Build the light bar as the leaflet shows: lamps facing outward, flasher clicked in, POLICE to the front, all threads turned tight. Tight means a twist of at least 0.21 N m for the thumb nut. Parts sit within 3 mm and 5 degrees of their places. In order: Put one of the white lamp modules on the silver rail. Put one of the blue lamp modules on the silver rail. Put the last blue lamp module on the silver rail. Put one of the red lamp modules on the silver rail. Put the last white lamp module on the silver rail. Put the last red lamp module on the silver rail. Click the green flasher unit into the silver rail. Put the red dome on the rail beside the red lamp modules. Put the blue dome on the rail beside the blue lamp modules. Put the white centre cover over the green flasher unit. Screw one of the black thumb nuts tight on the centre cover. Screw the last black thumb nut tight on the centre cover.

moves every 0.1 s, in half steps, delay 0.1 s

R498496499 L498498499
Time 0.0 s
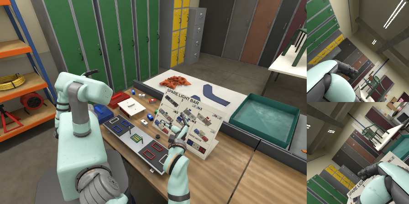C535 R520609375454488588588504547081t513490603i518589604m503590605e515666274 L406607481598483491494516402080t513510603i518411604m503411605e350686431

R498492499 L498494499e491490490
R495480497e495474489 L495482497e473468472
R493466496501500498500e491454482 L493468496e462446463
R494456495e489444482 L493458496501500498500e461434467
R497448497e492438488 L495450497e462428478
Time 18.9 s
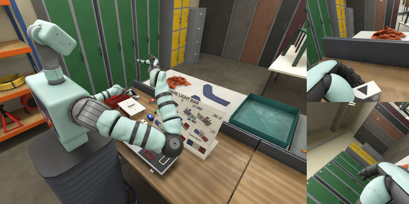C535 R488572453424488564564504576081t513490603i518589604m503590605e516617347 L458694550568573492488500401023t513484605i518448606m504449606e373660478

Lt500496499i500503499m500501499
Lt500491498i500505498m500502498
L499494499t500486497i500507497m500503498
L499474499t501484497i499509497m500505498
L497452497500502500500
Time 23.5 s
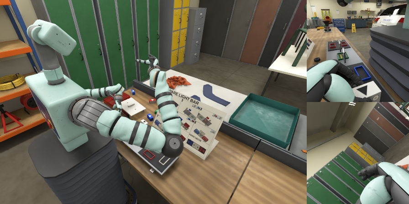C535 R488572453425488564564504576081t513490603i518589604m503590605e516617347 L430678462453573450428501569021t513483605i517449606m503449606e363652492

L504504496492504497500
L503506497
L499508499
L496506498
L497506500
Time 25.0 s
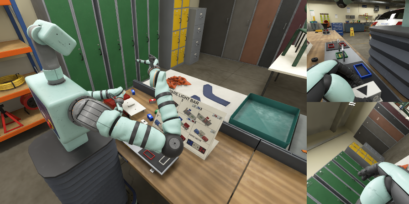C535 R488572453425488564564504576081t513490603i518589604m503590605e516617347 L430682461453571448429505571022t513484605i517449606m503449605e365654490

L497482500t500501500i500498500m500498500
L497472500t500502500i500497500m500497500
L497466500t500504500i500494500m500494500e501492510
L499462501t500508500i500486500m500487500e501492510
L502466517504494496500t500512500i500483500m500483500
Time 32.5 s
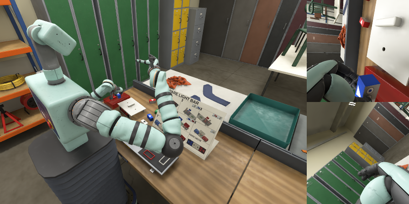C535 R488572453425488564564504576081t513490603i518589604m503590605e517617346 L427672523468582548417500445021t513481604i517447605m503447605e361667465

B485470500
B481461501
B477453501
B474447500
B472445500
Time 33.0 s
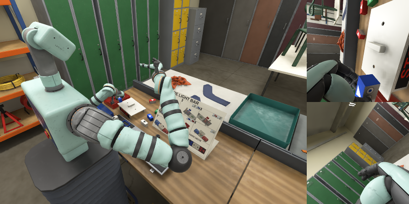C535 R496571432424488564564504576081t513490603i518589604m503590605e525617322 L435671502468582548417500445021t513481604i517447605m503447605e370667441

B473447501
B476451501
Lt500487497i500508498 B480458500
B484468500
B489479500
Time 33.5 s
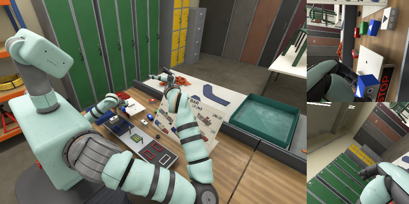C535 R507571403424487564564504577081t513490603i518589604m503590605e535617297 L445671474468582548417500444021t513481604i518447605m503447605e379667415

B495490500
hold
hold
hold
hold
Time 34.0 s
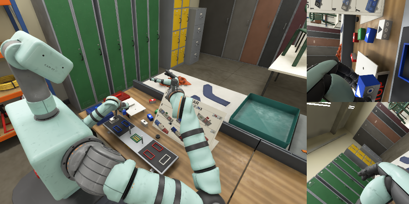C535 R507572402424488564564505577081t513490603i518589604m503590605e536617295 L446672471468582547417500444021t513481604i518447605m503447605e380667413

hold
hold
hold
hold
hold
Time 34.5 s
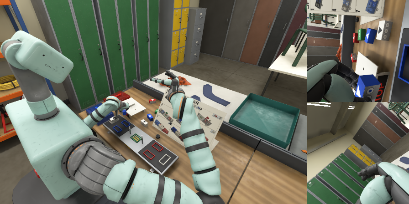C535 R508572400424488564564504577081t513490603i518589604m503590605e536617294 L446671470468582548417500444021t513481604i518447605m503447605e380667413

L493500484500496500500e494502497
L490500460500492500500e487502493
L486502439500488500500e484504483
L481506424500484500500e485506476
L478510419500482500500e488510467
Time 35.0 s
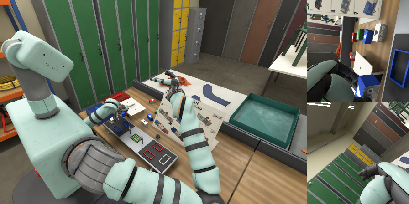C535 R508571401424488564564504577081t513490603i518589604m503590605e536617294 L444673461465582546421500439021t513481604i518447605m503447605e376668409

L480512420500482500500e491510464
L484514430500484500500e495508460
L486514444500486500500e497506459
L490516463
L493516481499496501500
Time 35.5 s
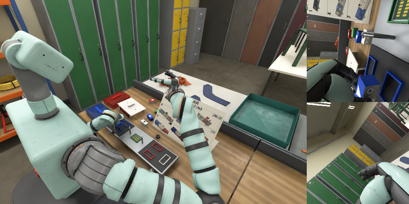C535 R508572400424488564564504577081t513490603i518589604m503590605e536617294 L440677442459582541430501428021t513481604i518447605m503447605e374669400

L496510493
hold
hold
hold
hold
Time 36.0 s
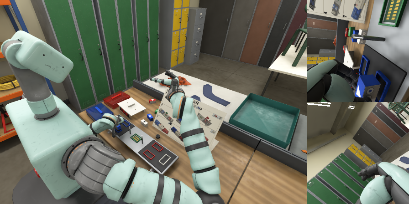C535 R508572401424488564564504577081t513490603i518589604m503590605e536617294 L439679441458582540431500427021t513481604i518447605m503447605e374670399

L497500500499502496500
L497502500499504493500
L496506501
L499508501
L499506501
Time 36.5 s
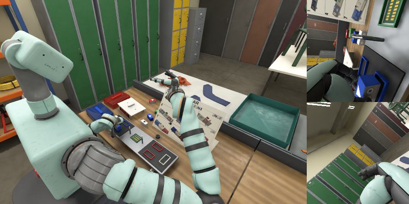C535 R508572401424488564564504577081t513490603i518589604m503590605e536617294 L439681441461583540430502429021t513481604i518447605m503447605e371669400

L497506500
L499506499
L499506499
L497506500
L497506500
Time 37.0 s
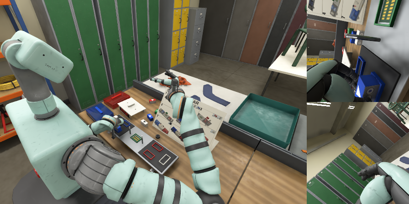C535 R508572400424488564564504577081t513490603i518589604m503590605e536617294 L439683441461583540430502429021t512481604i518447605m503447605e370669400

L497502500
hold
hold
L497496500t500493499i500504499m500502499
L497494500t501500500i500501500m500501500
L497492500t500501500i500499500m500499500
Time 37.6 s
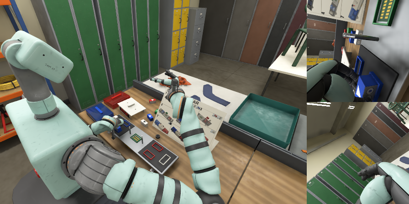C535 R508572400424488564564504577081t513490603i518589604m503590605e536617294 L439683441461583540430502429022t513482604i518447606m503446605e370669400

L497490500t500501500i500498500m500498500
L499482499t500502500i500497500m500497500
L497474500t500502500i500497500m500497500
L497466500t500507500i500489500m500490500
L497460500t500512500i500485500m500485500
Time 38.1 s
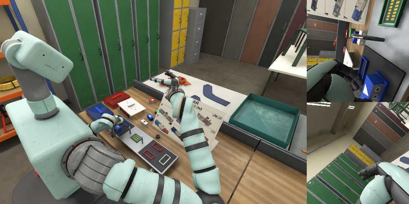C535 R508572400424488564564504577081t513490603i518589604m503590605e536617294 L439677441461583540430502429036t513487605i518439606m503439606e372670399

L497458500495502494500t500510500i500487500m500486500e516500496
L497462500489502488500t500505500e511500497
L496470501486504485500e507502493
L494478503485504484500t500499500e503502492
L496484501488504487500e501500499
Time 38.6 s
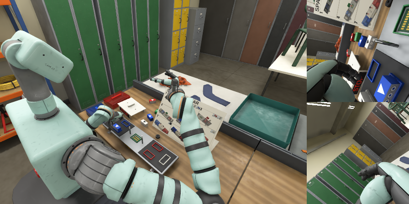C535 R508572400424488564564504577081t513490603i518589604m503590605e536617294 L439669441471590532428502430053t513494605i518429606m503428606e375670397

L497490500492502491500e497498506
L497494500
hold
L497498500500502500500
hold
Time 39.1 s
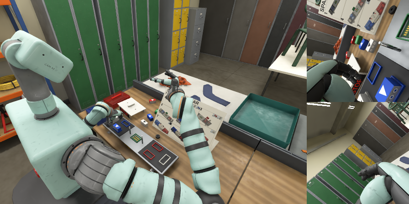C535 R508572400424488564564504577081t513490603i518589604m503590605e536617294 L439668441475592529427502432052t513493605i518429606m503428606e375670398

L497498500500500500500
B501500500
B510500500
B524501500
B538502500
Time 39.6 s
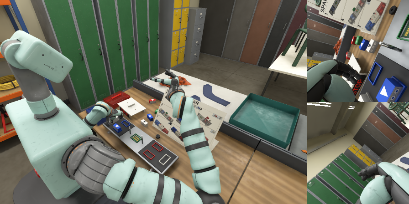C535 R509571402424488564564503577081t513490603i518589604m503590605e539617298 L441668443476592530427503431053t513493605i518429606m503428606e378670401

B546502500
B545502500
B535501500
B519501500
hold
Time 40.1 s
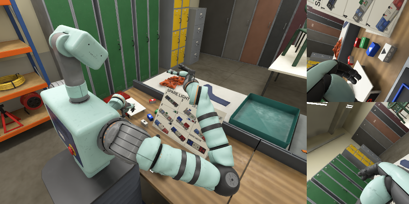C535 R527573422424488564564506577081t513490603i518589604m503590605e552617313 L457670462474593528427500431053t513493605i518429606m503428606e391670416

hold
hold
hold
hold
hold
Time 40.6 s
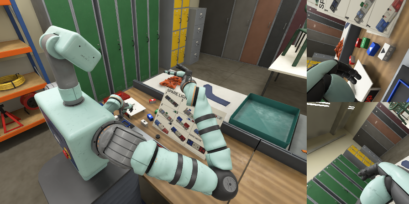C535 R523571418424488564564504577081t513490603i518589604m503590605e552617313 L455668459475592529427502431053t513493605i518429606m503428606e391670416

hold
hold
hold
L496498498
L505502509495502494500
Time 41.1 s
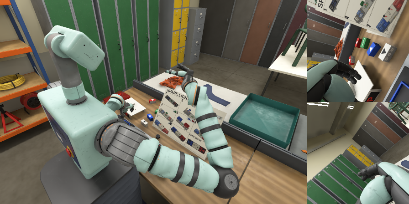C535 R523571418424488564564504577081t513490603i518589604m503590605e552617313 L455668459475592529427502431053t513493605i518429606m503428606e391670416

L515506516488504490500e498498524
L522510523482506484500e493494542
L527510529478506480500e489490552
L526512530474508478500e492488546
L529512531472508477500e492490538
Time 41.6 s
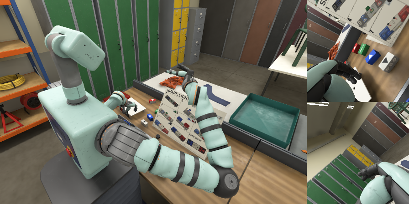C535 R524572419424488564564504577081t513490603i518589604m503590605e552617313 L462672465491599512424501435053t513493605i518429606m503428606e389668426

L530514532472508477500e490488542
L530514532472508477500e492486541
L530514532472508477500
L533514532471508478500
L533516532471508478500
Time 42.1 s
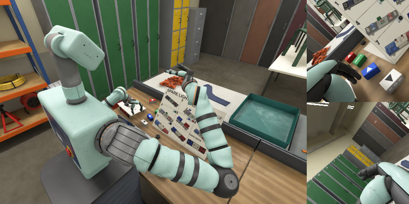C535 R524572419424488564564504577081t513490603i518589604m503590605e552617313 L472677473511598485419500441053t513493605i518429606m503428606e389665436

L530516532472506479500
L530516532472506479500
L533516532471508481500
L533516532471508481500
L532516531471506481500
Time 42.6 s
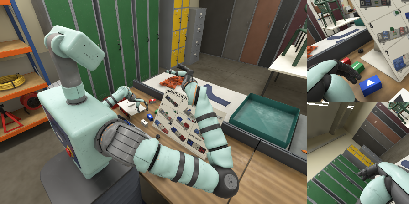C535 R524572419424488564564504577081t513490603i518589604m503590605e552617313 L482681482526586457415500447053t513493605i518429606m503428606e396661444

L526514525476504484500
L522510520479504487500
L515506516485504490500
L508504509492502494500
L503500503497500497500
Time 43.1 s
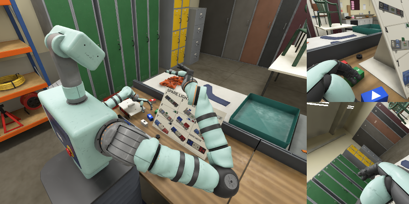C535 R524572419424488564564504577081t513490603i518589604m503590605e552617313 L488684487533574441413500451053t513493605i518429606m503428606e403658449

L500498500
L499498499500500500500
hold
L500500497t500498500i500501500m500503500
L506510489t500495500i500503500m500505500
L512522478m500505500
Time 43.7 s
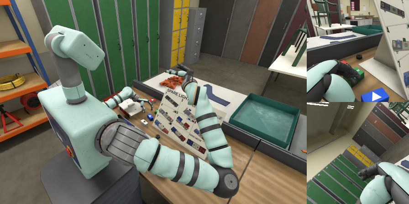C535 R524572419424488564564504577081t513490603i518589604m503590605e552617313 L489686486534573441413500451049t513492605i518429606m503430606e404658448

L513530474t500496500i500503500m500506500
L513532474t500496500i500504500m500506500
L509526480t500496500i500505500m500506500
L505520487t500496500i500506500m500506500
Lt500496500i500506500m500506500
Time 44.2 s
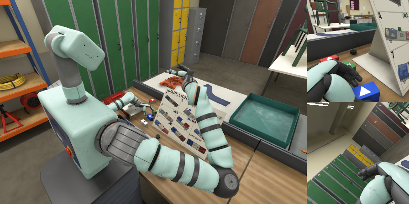C535 R524572419424488564564504577081t513490603i518589604m503590605e552617313 L493694480534573441413500451034t513485605i518437606m503440606e406660444

L499500499t500496500i500507500m500506500
Lt500496500i500507500m500506500
Lt500495500i500507500m500506500
Lt500495500i500508500m500506500
Lt500500499i500508499m500501499
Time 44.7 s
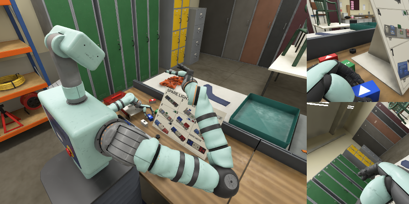C535 R524572419424488564564504577081t513490603i518589604m503590605e552617313 L493694480534573441413500451023t513482605i518446606m503447606e406660444

Lt500496499i500503499m500502499
Lt501490498i499504498m500503498
Lt501484497i499506498m500504499
Lt501484496i499508497m500505498
L497494500t501485497
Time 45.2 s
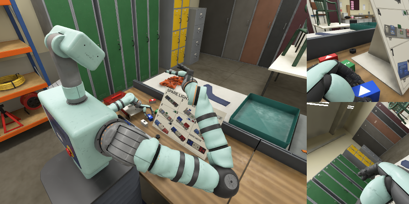C535 R524572419424488564564504577081t513490603i518589604m503590605e552617313 L493694480534573441413500451021t513480604i517447606m503447606e406660444

L493478498t501486497i500509497
L485460495500496500500e486506494
L462450486500488500500e461516476
L438446476500482500500e436524464
L422454464499480499500e424524451
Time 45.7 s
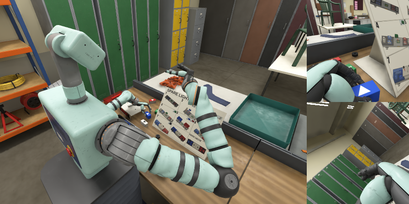C535 R524572419424488564564504577081t513490603i518589604m503590605e552617313 L485684478538574444417500444021t513481605i518447606m503447606e397663439

L415464454497480500500e420522441
L415472448497484500500e423514436
L417478444499488499500e426508433
L421480443500490500500e427502429
L424484443499490501500e433496429
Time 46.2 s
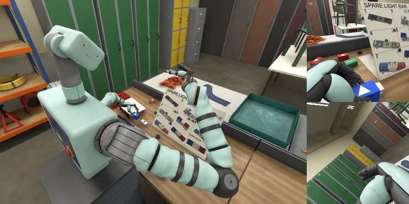C535 R523572419424488564564504577081t513490603i518589604m503590605e552617313 L463677464546574451427500432021t513481605i518447606m503447606e376667421

L432490449497492500500e441492432
L445496459499494499500e454490439
L461504473500496500500e472492455
L478512485e487496471
Le493500487
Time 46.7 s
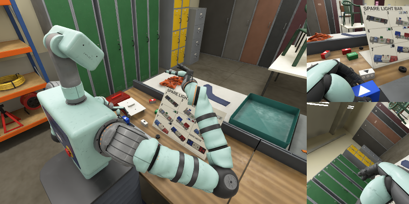C535 R523572419424488564564504577081t513490603i518589604m503590605e552617313 L451678455549574453431500427021t513481605i518447606m503447606e366665406

L497502497
hold
hold
hold
L500500500
L501504501501502501500
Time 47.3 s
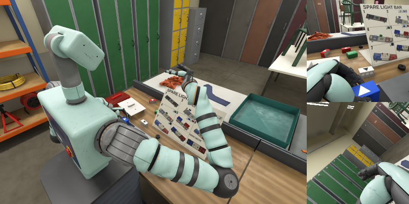C535 R523572419424488564564504577081t513490603i518589604m503590605e552617313 L451679454549574453431500428021t513481605i518447606m503447606e366665406

L501506501
L500506500
L499506499
L497506500501500499500
L497506500
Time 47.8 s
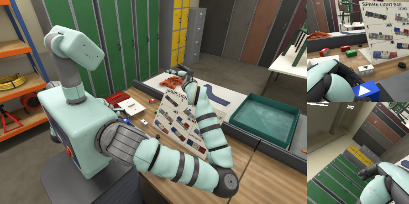C535 R524572419424488564564504577081t513490603i518589604m503590605e552617313 L451681455548574453430500428021t513481605i518447606m503447606e366665405

L499506499
L499506499
L499506499
hold
hold
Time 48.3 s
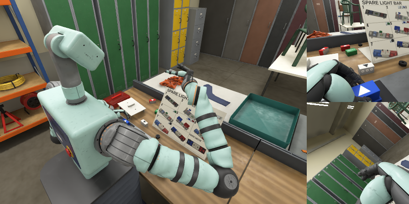C535 R523572419424488564564504577081t513490603i518589604m503590605e552617313 L451683454548574453430500428021t513481605i518447605m503447605e366665404

Lt500490498i499506498m500504499
L499494501t500496500i500502500m500501500
L499492501t500501500i500499500m500499500
L499490499t500501500i500499500m500499500
L499482499t500502500i500498500m500498500
L499472499t500502500i500498500m500498500
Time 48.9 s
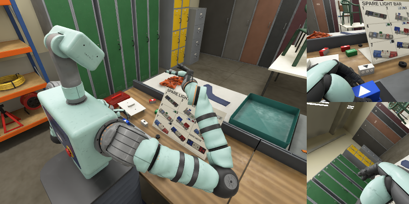C535 R524572419424488564564504577081t513490603i518589604m503590605e552617313 L451681455548574453430500428025t512483605i518445606m503445606e366665405

L499464499t500505500i500493500m500493500
L500462503t500509499i500488499m500488499
L508468520499492499500t500511499i500485499m500485499e514504520
L517480542497482497500t500507500i500489500e532510519
L529496566497474497500t500503500e549514523
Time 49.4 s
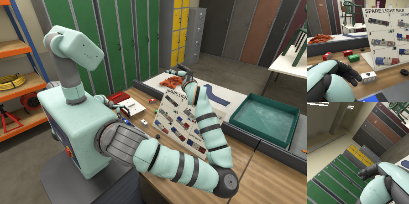C535 R523572419424488564564504577081t513490603i518589604m503590605e552617313 L453673459552573456435500424051t512493604i518430605m503430605e368666411

L537506583497468497500e547512535
L541510590499466496500e544508541
L541512590499464496500e543504542
L541514590499464496500e546502540
L541514590500464494500e547498541
